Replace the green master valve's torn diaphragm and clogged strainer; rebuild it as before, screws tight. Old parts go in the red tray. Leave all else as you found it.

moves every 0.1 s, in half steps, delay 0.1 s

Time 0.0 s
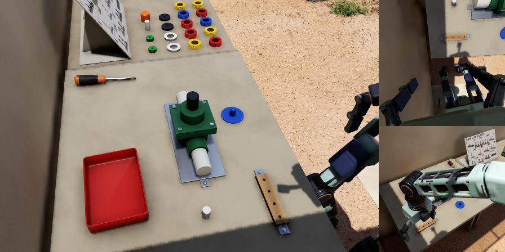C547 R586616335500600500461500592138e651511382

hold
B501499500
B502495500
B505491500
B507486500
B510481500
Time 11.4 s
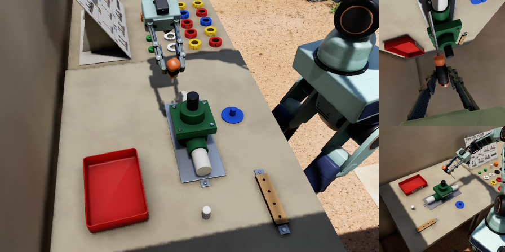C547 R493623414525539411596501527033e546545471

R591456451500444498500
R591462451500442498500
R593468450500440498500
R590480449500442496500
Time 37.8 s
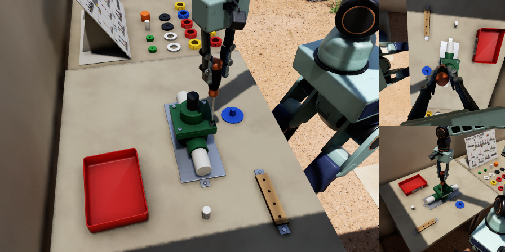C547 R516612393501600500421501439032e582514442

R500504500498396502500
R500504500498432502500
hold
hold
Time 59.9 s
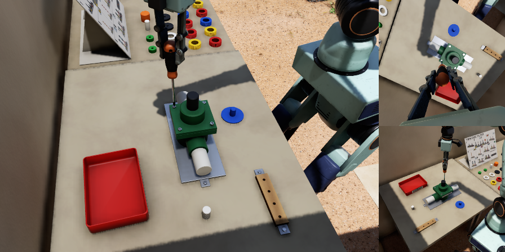C547 R491611410500600500582500443032e570518438

R500508502
R500516502500492502500
R500514500500454502500e494504513
R500508500500412500500
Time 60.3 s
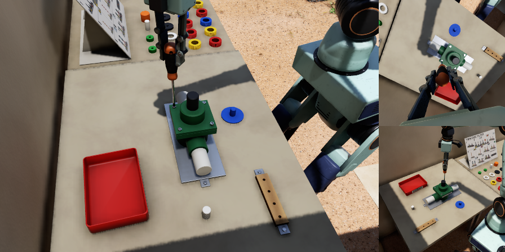C547 R491613410499600500586501448032e570518438

R498506502500390498500
R498506502500388498500
R500506502500388500500
R500506502498388500500e491506525
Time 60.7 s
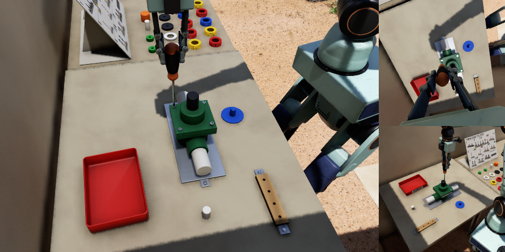C547 R491613410500600500599500514032e569519441

R498506502500386500500
R498506500500388500500
R498506500500388500500e487510526
R500506500500386500500
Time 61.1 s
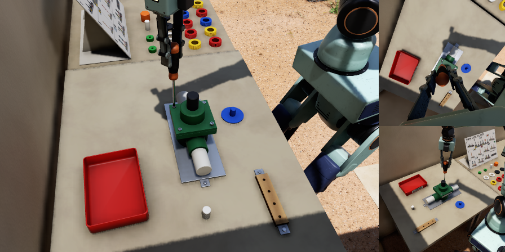C547 R491613410499600500547500588032e568520446

R498506500498388500500
R498506500500386500500e484514532
R498504500500386500500
R498504500498388500500
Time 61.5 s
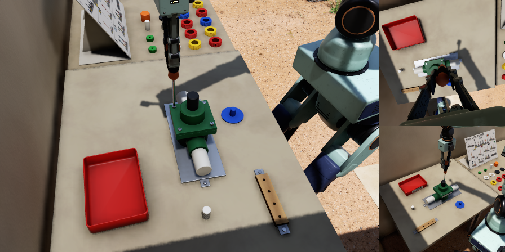C547 R491613410499600500475500597032e565522452

R500504500498388500500
R500504498500386500500e480522537
R500504500500388500500
R498504500498388500500
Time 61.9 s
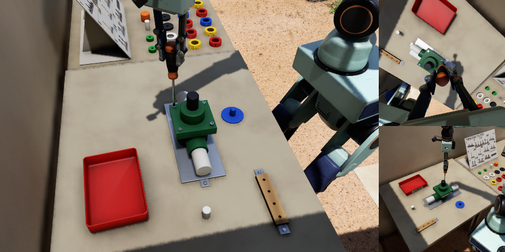C547 R491613410500600501407500537032e562526458

R500504500498388500500e477532539
R500504500500388500500
R500504500498386500500
R500504500498386500500e474538537
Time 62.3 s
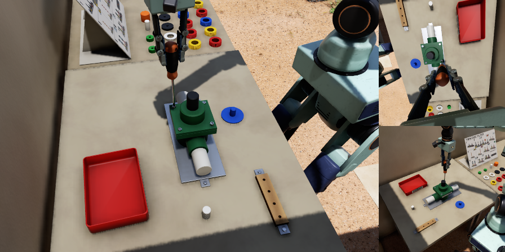C547 R491613410500600501410500457032e557532466

R500504500498388500500
R500504500498396500500
R500504500498434500500
R498504500498474500500
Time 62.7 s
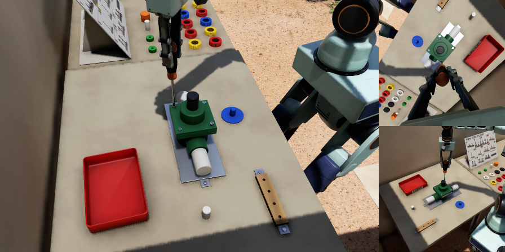C547 R491613410500600501465501406032e552539472

hold
hold
R500494500e499502506
R500486500500508500500e502498502
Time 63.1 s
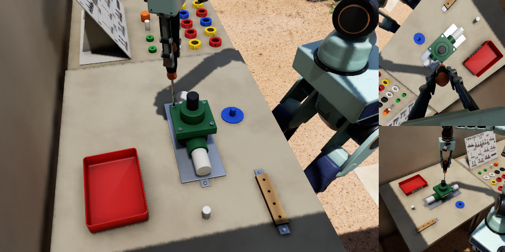C547 R491613410500600500470500405032e552540473

R500488500500546500500e513482490
R500494498500588500500e521468477
R500498498500608500500
R498498500500610500500
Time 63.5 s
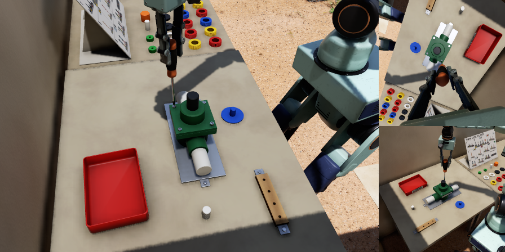C547 R491611410500600500432500426032e554537471

R498498502500612500500e525468471
R500500502500610500500
R500500500500610500500
R500498500500612500500e520474465
